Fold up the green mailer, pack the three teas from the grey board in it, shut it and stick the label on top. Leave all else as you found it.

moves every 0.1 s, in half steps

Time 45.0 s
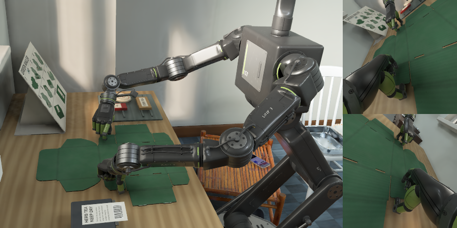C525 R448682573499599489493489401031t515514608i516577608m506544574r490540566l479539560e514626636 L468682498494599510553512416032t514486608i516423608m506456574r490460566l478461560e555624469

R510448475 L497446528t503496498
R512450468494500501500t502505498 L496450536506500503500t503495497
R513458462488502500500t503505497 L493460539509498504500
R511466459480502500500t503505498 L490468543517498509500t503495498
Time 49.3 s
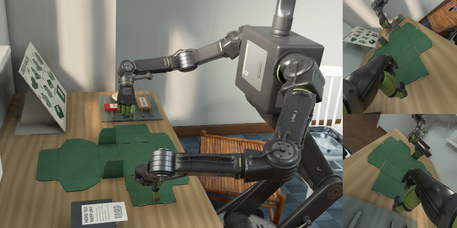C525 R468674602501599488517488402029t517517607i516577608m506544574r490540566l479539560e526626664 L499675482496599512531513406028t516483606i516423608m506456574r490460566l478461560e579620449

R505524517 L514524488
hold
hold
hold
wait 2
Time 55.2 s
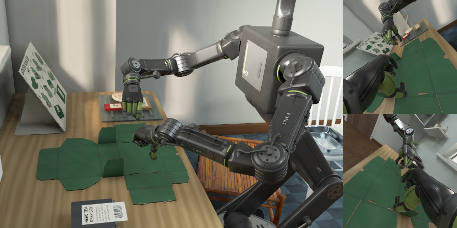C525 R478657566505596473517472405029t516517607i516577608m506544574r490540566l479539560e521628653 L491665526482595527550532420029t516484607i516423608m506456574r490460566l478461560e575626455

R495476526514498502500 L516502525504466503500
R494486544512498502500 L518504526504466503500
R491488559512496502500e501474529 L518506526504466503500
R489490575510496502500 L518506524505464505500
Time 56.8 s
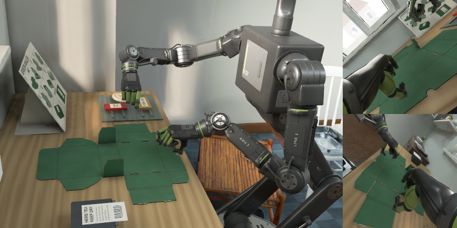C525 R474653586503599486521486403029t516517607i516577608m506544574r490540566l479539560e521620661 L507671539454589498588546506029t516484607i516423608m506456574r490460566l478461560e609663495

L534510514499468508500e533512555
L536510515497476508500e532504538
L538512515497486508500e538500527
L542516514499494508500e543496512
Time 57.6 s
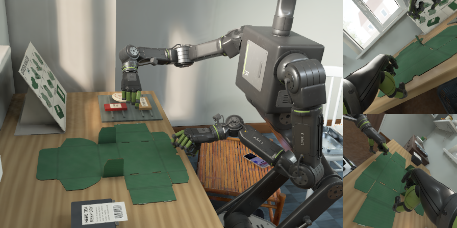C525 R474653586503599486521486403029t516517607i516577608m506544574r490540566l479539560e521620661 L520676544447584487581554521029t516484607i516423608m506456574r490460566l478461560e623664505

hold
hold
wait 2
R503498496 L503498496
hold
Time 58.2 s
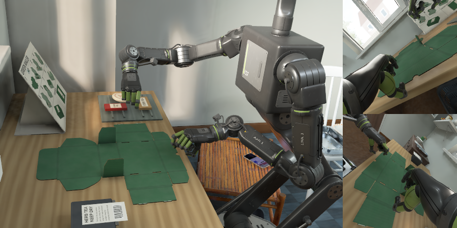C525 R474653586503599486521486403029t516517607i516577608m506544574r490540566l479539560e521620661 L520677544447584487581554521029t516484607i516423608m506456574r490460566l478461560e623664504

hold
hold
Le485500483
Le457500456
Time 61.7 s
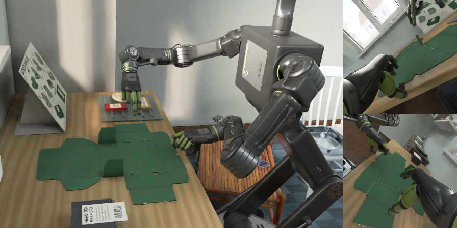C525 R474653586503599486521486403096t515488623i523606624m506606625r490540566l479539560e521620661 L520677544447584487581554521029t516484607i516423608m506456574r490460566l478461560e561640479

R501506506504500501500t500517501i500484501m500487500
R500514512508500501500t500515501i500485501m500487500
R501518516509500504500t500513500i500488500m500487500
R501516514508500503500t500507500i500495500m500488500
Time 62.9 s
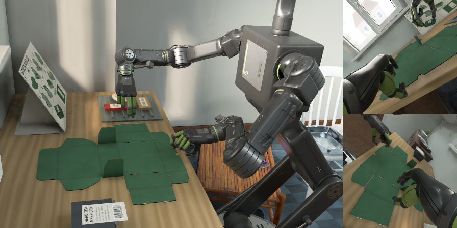C525 R467657584499600494521495402043t515518624i523575625m506575625r490540566l479539560e517619654 L520674540449586492585552513029t516484607i516423608m506456574r490460566l478461560e562634470

R441492433504500509500i500497500m500497500 L496474444502534488500e527408403
R449494444503500509500t501512498i500493499m500493499r500500498l500500498 L497476449500534488500
R457494456503500507500t500502500i500499500m500498500r500500499l500500499 L496476453500534488500
R464496463503500507500t500512498i500494499m500494499r500500498l501500499 L494480452500534490500
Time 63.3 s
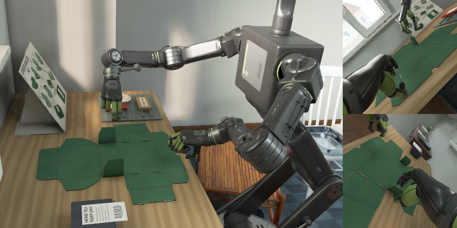C525 R455656571495600498522499402030t516526623i523570625m506571625r490540565l478539559e509616638 L518669528457590504589544490029t516484607i516423608m506456574r490460566l478461560e570614451

R471496468t499496501i500502501m500502501r500500501l501500501 L492484452500534490500
R480502476 L492488452498534489500
R487510483500498502500 L490490452498534489500
R492530490500494502500 L490494454497534491500e543442477
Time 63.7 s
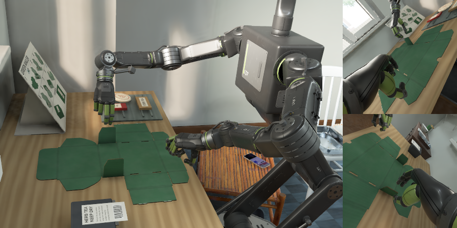C525 R450657565493600498522500403034t515523624i523572626m506572626r490540566l479539560e507614629 L516667518466593512587536467029t516484607i516423608m506456574r490460566l478461560e583599440

R495544495500494502500 L490496455497536491500e527442485
R498534498500496500500t500499500 L489496457497536491500
L489496457497536491500
L489496457495536493500
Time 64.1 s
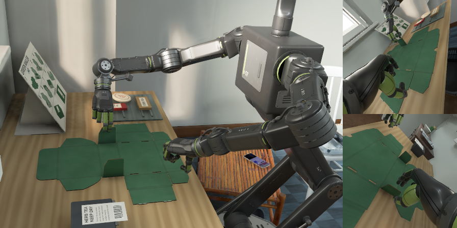C525 R449664564493600498526500403036t515522624i523572626m506572626r490540566l479539560e507615625 L514667508475595518577530444029t516484607i516423608m506456574r490460566l478461560e587587438

L487496457495534493500
L484496454493534493500
L484498452493534493500
L483500448493532495500e474488510
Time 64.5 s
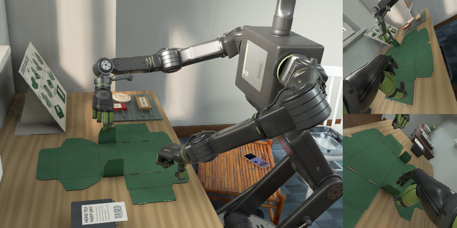C525 R449664564493600498526500403036t515521624i523572626m506572626r490540566l479539560e507615625 L511667497484597519561524425029t516484607i516423608m506456574r490460566l478461560e582578440

L482506444493532495500e479512506
L481518438491530494500e472530507
L477526433491530494500e466540510
Re499498496 L474532432491530494500e463550514
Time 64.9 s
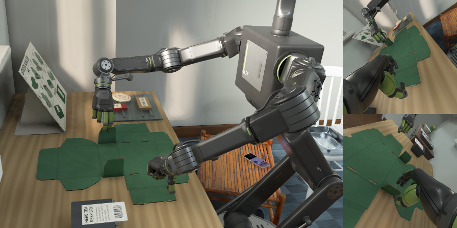C525 R449664564493600498526500403036t515521624i523572626m506572626r490540566l479539560e507615625 L506670483492598516543517411029t516484607i516423608m506456574r490460566l478461560e577583442

L475534435491526496500e458552519
L485520459492516497500e471530515
hold
hold
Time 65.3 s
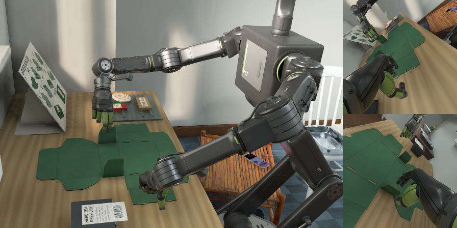C525 R449664564493600498526500403036t515521624i523572626m506572626r490540566l479539560e507615625 L502676474497599512532512406029t516484607i516423608m506456574r490460566l478461560e571590444

hold
hold
hold
R501498504 L499498504
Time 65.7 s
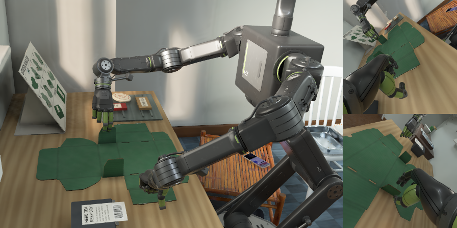C525 R449664564493600498526500403036t515521624i523572626m506572626r490540566l479539560e507615625 L503675474496599512532512406029t516484607i516423608m506456574r490460566l478461560e571590444

hold
R501498504
hold
hold
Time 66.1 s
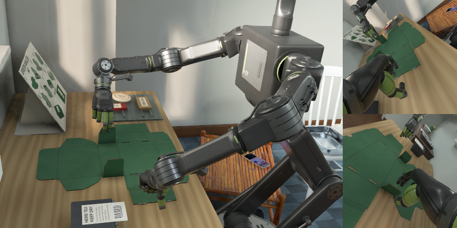C525 R449664565493600498526500403036t515521624i523572626m506572626r490540566l479539560e507615625 L502675474496599512532512406029t516484607i516423608m506456574r490460566l478461560e571590444

R502514502t500505500i500493500m500494500
R502530502
R502536502t500505500i500493500m500494500
R502532500t500504500i500493500m500494500
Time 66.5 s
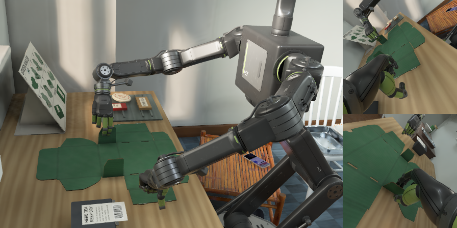C525 R449669565493600498526500403025t515526624i523565626m506567626r490540566l479539560e508616624 L502676474496599512532512406029t516484607i516423608m506456574r490460566l478461560e571590444

R504530503t500504500i500493500m500494500
R504526503t500504500i500493500m500494500
R502514502t500505500i500493499m500494499
Rt500505500i500493500m500494500
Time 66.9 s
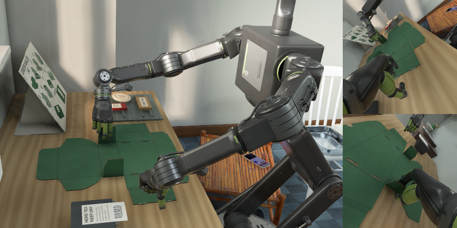C525 R449675565493600498526500403011t515532624i524556626m506558625r490540566l479539560e508618622 L502676474496599512532512406029t516484607i516423608m506456574r490460566l478461560e571590444

Rt500505500i500493500m500495500
R504498501t500505500m500495500
Rt500505500m500495500
Rt500502500i500497499m500499500
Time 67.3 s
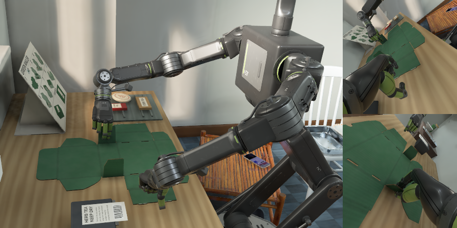C525 R449675565493600498526500403002t515536625i524552626m506552626r490540566l479539560e508618622 L502675474496599512532512406029t516484607i516423608m506456574r490460566l478461560e571590444

Rt502517494i497489496m500494496r500500498l500500498
Rt504532484i495482492m499487491r500500497l500500497
Rt506541475i493477488m498482488
Rt506539476i493477487r500500497l501500497
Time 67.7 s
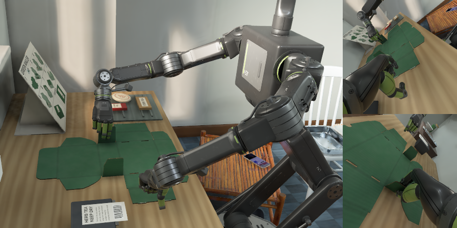C525 R449675565493600498526500403000t515539624i523551626m504551624r490540564l479539557e508618622 L502676474496599512532512406029t516484607i516423608m506456574r490460566l478461560e571590444

Ri493475487m500482489r500500497
Rt506538478r500500497l501501498
Rr500500497l500500498
hold
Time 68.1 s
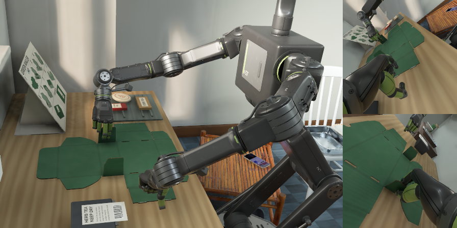C525 R449675565493600498525500403000t515539623i524550626m506551624r491540560l479540555e508618622 L502676474496599512532512406029t516484607i516423608m506456574r490460566l478461560e571590444

R505498493r500500497l500500498
R507498481
R509498475
R509496475i492476487r499501499l500501499
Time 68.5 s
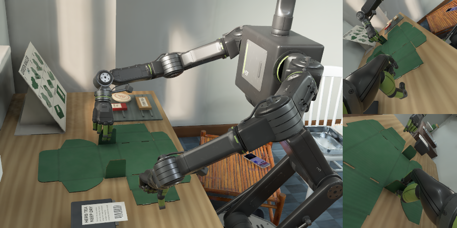C525 R450675561493600498526500403000t515539623i524550626m506551624r491540558l479540553e508618620 L502675474496599512532512406029t516484607i516423608m506456574r490460566l478461560e571590444

R510496475
R510498477
R506498489r500501499l500501499
hold
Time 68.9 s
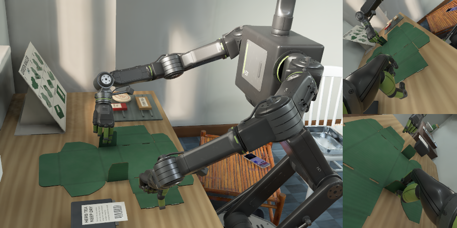C525 R451675556493600498525500403000t515539623i524550626m506551624r490541557l478541552e509618617 L502676474496599512532512406029t516484607i516423608m506456574r490460566l478461560e571590444

hold
Rr500502499
hold
R504496503
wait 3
Rt503521491i496488495m499490495
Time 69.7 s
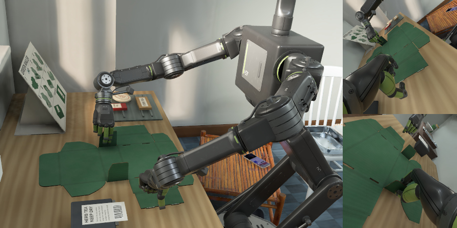C525 R451675556493600498526500403000t515539623i524550626m506551624r490543556l478541551e509618617 L502676474496599512532512406029t516484607i516423608m506456574r490460566l478461560e571590444

R504494503t500499500i500499500m500499500
Rt500498500i500502500m500502500
R502494502t500497500i500505501m501504500
R502494502t500492500i500513500m500511500r500499502l500499501
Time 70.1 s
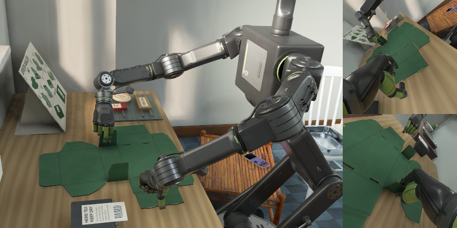C525 R451675556493600498526500403003t515534624i524551626m506554625r490543556l478541551e509618618 L502676474496599512532512406029t516484607i516423608m506456574r490460566l478461560e571590444

R502488502t500483499i499525498m500517500r500497503l501497503
R504464503t500486500i500520498r500498506l500498505e492486513
R504440503t500494500i500510499r500499504l500499503
R503436507t500501501m500503501r500500503l500500502
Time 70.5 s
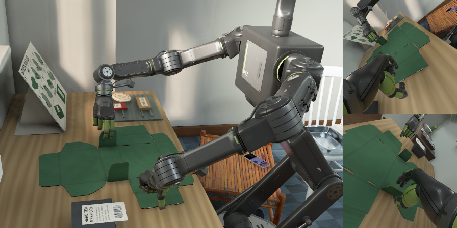C525 R451666556493600498526500403035t515521624i524572625m506570625r490540561l478539555e507616621 L502676474496599512532512406029t516484607i516423608m506456574r490460566l478461560e571590444

R504444509r500500502l500501503
R513458521498502498500r500500502
R522470536497504493500r500500502
R537482564496506489500r500500502l501500501
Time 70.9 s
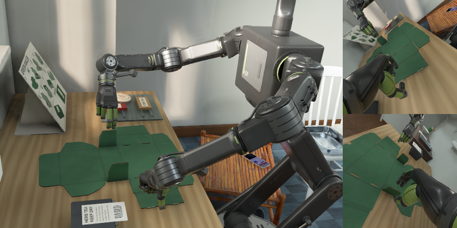C525 R454658561495600497524499403033t515523625i524571625m506571626r490540564l478540558e507615628 L502676474496599512532512406029t516484607i516423608m506456574r490460566l478461560e571590444

R548486584492506488500r500500502
R548496594492506490500r500500502
R543506591491504492500l500499501e537514590
R535524586493502495500
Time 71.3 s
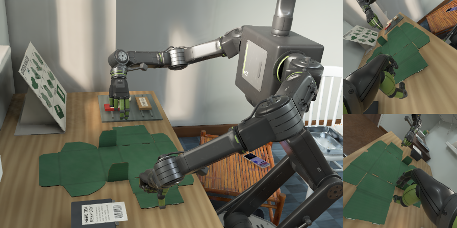C525 R463658579501600492520492402033t515523625i524571625m506570626r490540566l479540559e514620649 L503675475496599511532512406029t516484607i516423608m506456574r490460566l478461560e571590444

R530538585494502497500
R524552582494502499500
R517560576
R510540548
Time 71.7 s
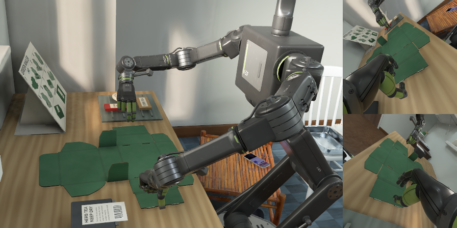C525 R469670598501599488518488402033t515523625i524571625m506570626r490540566l478539560e524624662 L502675475496599511532512406029t516484607i516423608m506456574r490460566l478461560e571590444

R505512517
hold
hold
hold
hold
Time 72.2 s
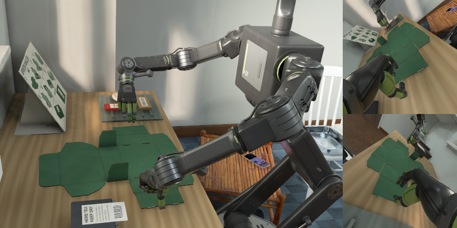C525 R469670598501599488519488402033t515523625i524571625m506570626r490540566l478539560e525624663 L502675475496599511532512406029t516484607i516423608m506456574r490460566l478461560e571590444

hold
R500498498
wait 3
Rt500499500i499501501m500499499
Rt500492501i498510502m500491494
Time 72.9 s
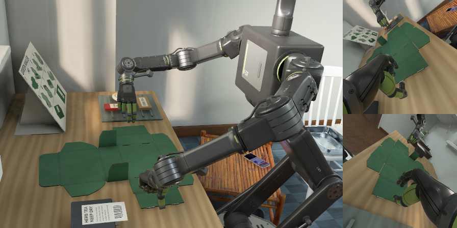C525 R469670598501599488519488402033t515523625i524571625m506570626r490540566l478539560e525624663 L502675475496599511532512406029t516484607i516423608m506456574r490460566l478461560e571590444

Rt500479501i496522502m499478478
Rt500470499i494528499m500475460
Rt500473497i494524496m501483461
Ri495513496
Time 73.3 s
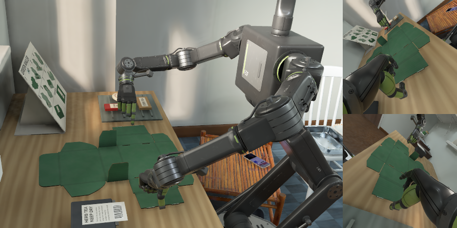C525 R469670598501599488519488402062t515495625i518600626m506543587r490540566l478539560e525624663 L502675475496599511532512406029t516484607i516423608m506456574r490460566l478461560e571590444

Rm500500488
Rm500501494
Ri500501500
hold
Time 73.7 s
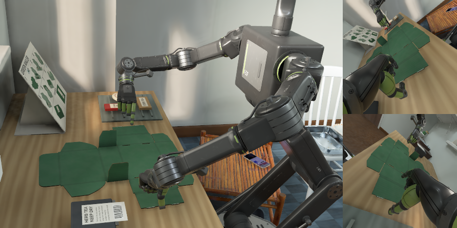C525 R469670598501599488519488402072t515488623i515606623m506544575r490540566l478539560e525624663 L502675475496599511532512406029t516484607i516423608m506456574r490460566l478461560e571590444

hold
R502508500t501514502i500484502 L502500502
R502518500t501517500i500481498 L502504502
R502522500t500516496i499484495 L502506500
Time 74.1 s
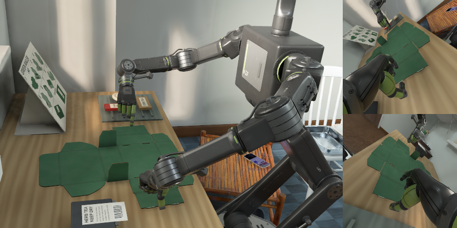C525 R469672598502599488518488402054t515499624i515592625m506544574r490540566l478539560e525625663 L502676475496599511532512406029t516484607i516423608m506456574r490460566l478461560e571590445

R502520500t500511490i501486483 L502504500
R502520500t501511484i501490485 L502504500
R502520500t500505491i500497493 L502504500
R502512500t500506492i500499497
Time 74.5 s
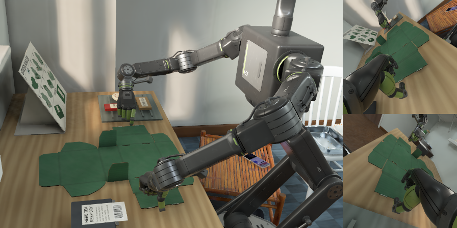C525 R469678598502599488519488402033t516513610i516578609m506544574r490540566l478539560e525627661 L503678475496599512532512406029t516484607i516423608m506456574r490460566l478461560e571591445

Rt499505499i500496499m500500499r500500499l501500499
Rt500503497i500498498m501500500r499500500l501500500
Rt501506498i501494498m500500499r500500499l500500499
R502498502t501500498i500502500m500500501r500500501l500500501
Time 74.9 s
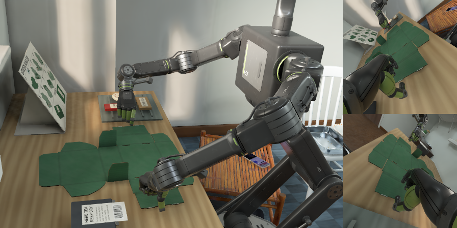C525 R469678598502599488519488402026t516518607i516575607m506544574r490540566l479539559e525627661 L502678475496599512532512406029t516484607i516423608m506456574r490460566l478461560e571591445

hold
Rt500497500
Ri500501500
hold
hold
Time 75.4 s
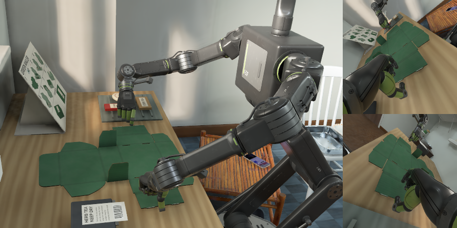C525 R469678598502599488519488402028t516517607i516577607m506544575r490540566l479539560e525627661 L502678475496599511532512406029t516484607i516423608m506456574r490460566l478461560e571591445

R492498509498494500500 L515498517500494500500
R485496516498488500500 L525498531500488500500e531496485
R490496510 L520498524e526502488
hold
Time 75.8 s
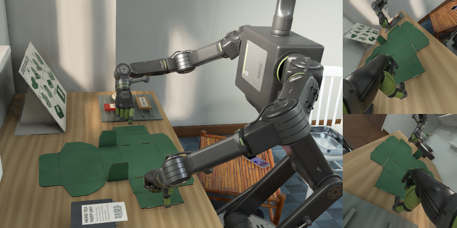C525 R467678600502599487524487404028t516517607i516577607m506544575r490540566l479539560e523626659 L506678479496599511537512408029t516484607i516423608m506456574r490460566l478461560e575591443

R502498502
hold
hold
hold
R503520496 L501518504
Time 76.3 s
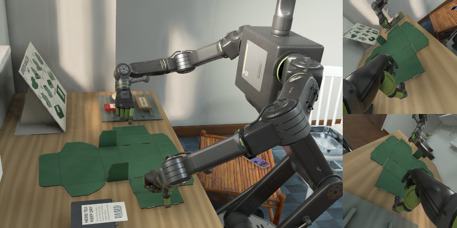C525 R467678600502599488524487404028t516517607i516577607m506544575r490540566l479539560e523626659 L506678479496599511537512408029t516484607i516423608m506456574r490460566l478461560e575591443

R504538491 L501536506
R504534491 L501534504
R502518498 L500518500
R504508501 L502506500500500502500
